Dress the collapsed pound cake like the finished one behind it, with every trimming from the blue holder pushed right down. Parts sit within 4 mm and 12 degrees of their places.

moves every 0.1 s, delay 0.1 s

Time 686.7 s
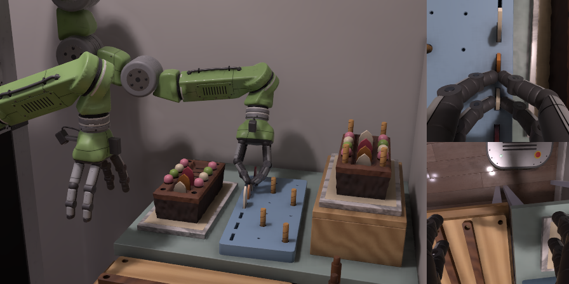C519 R443619508500600500536500593126t518426647i518574647m482574647r482426647e369573522 L524634570490590457403500523000t518506647i518493648m482491648r482509647e454576607

L499477500500500500500
L496471499502494498500m500505497
L492472497505486496500
L486475495509476495500
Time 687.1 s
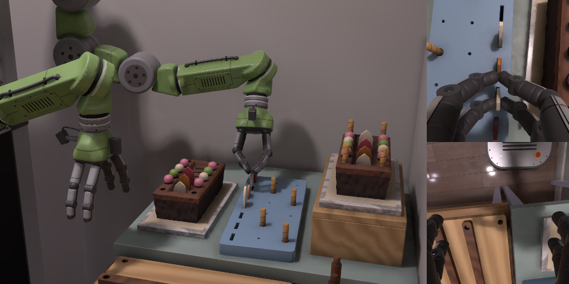C519 R443619508500600500536500593126t518426647i518574647m482574647r482426647e369573522 L524625569494591458402501517000t518507646i518494646m482492647r482510646e453574607

L483477495512469494500
L481479495513466494500
L480481496512465496500
L478484499510463497500e476500497
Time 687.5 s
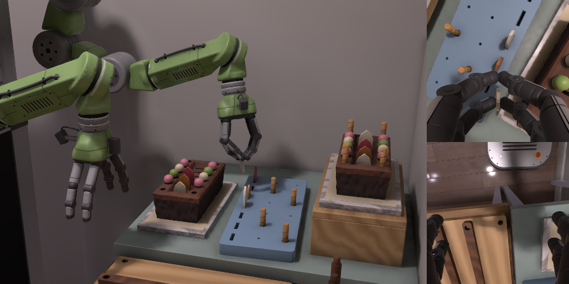C519 R443619508500600500536500593126t518426647i518574647m482574647r482426647e369573522 L518616568516596477404510475000t518507646i518494646m482492646r482509646e438574606

Re500501500 L477487503507463498500e479505500
L475490510501464497500
L473492514495465497500
L471497517490467496500
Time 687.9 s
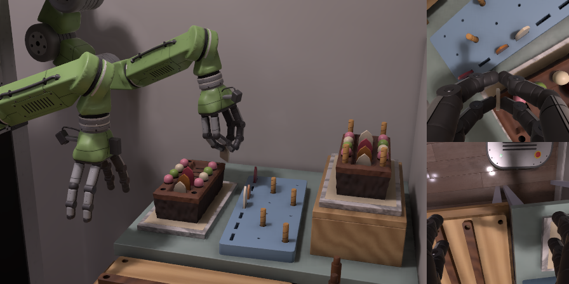C519 R443619507500600500536500593126t518426647i518574647m482574647r482426647e369573522 L507611571529596495434516427000t518507646i518494646m482492646r482509646e423574608

L472502518486470494500
L475508516484474493500
L479512512485478494500
L487513507491487496500
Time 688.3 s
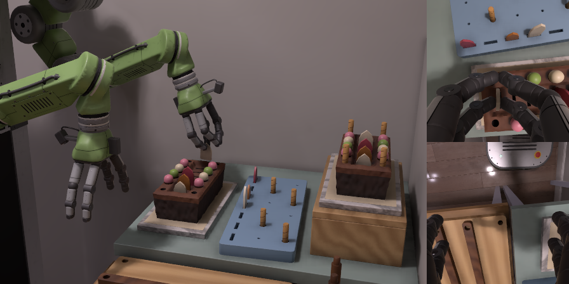C519 R443619508500600500536500593126t518426647i518574647m482574647r482426647e369573522 L498612577539591489464504407000t518507646i518494646m482492646r482509646e409576615

L496511503
L500506500
hold
hold
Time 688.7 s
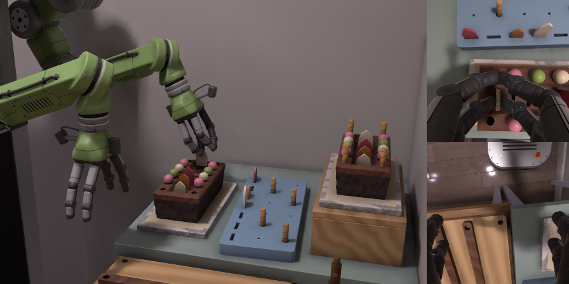C519 R443619508500600500536500593126t518426647i518574647m482574647r482426647e369573522 L496616578542590487472500404000t518507646i518494646m482492646r482509646e402577618

hold
L499501500
L499503500e500504500
L499505500
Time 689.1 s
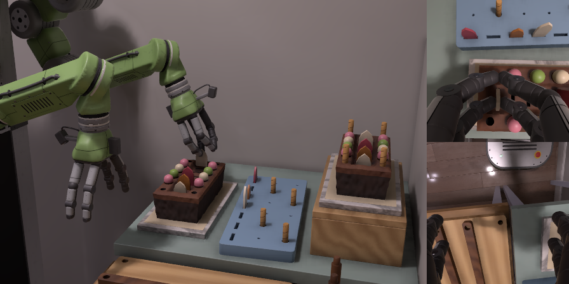C519 R443619508500600500536500593126t518426647i518574647m482574647r482426647e369573522 L496616578542590488471500404000t518507646i518494646m482492646r482509646e402577618

L499506500
L500508500
L500510500i500503498
L499509500
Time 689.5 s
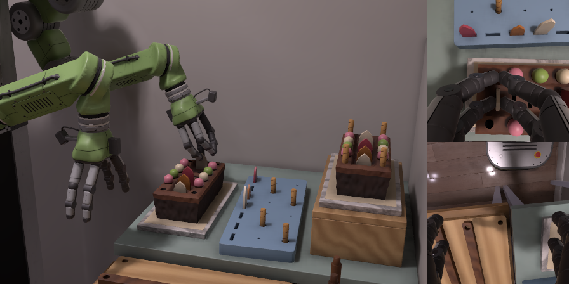C519 R443619508500600500536500593126t518426647i518574647m482574647r482426647e369574522 L496619578542590487471500404000t518507646i518494646m482492646r482509646e402579618

L499508500
L499505500
hold
hold
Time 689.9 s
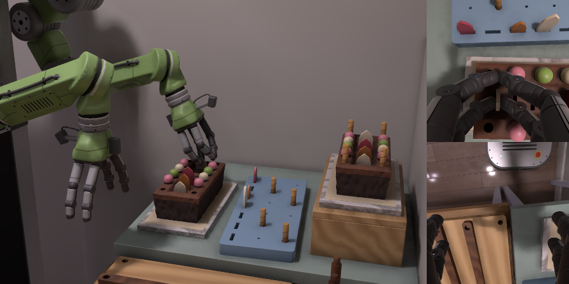C519 R443619508500600500536500593126t518426647i518574647m482574647r482426647e369574522 L496622578542590488471500404000t518506646i518493646m482492646r482509646e402580619

Lt500499499i500502499m500504499r500497499
Lt500502500i500499500m500500499r500500499
Lt500506500i500494500m500495500r500504500
Lt500507500i500493500m500494500r500505500
Li500494501m500494501r500504501
Lm500497501
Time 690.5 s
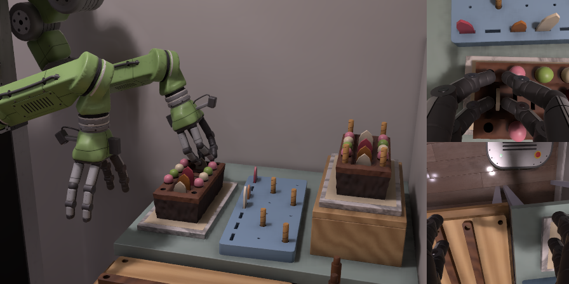C519 R443619508500600500536500593126t518426647i518574647m482574647r482426647e369574522 L496622578542590488471500404010t518513646i518487646m482487646r482514646e401580619

L500499500m500499500
L500498500m500499500
L500493501e502503499
L500485501
L503482497501504501500
